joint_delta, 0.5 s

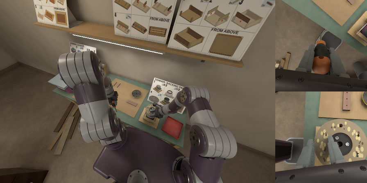R joints -21 39 39 92 91 33 11, 367 61 211, -6 57 -82, 98 19 6, 32. L joints 39 -7 33 125 0 28 165, 251 346 374, 1 0 -100, 41 -91 0, 33. Torso joints 971. Base. Camera 10 33 979, 55 25 -80, 42 -91 0

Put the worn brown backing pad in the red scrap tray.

R543463547518555501444497 L500499500501500500500468 B500500500
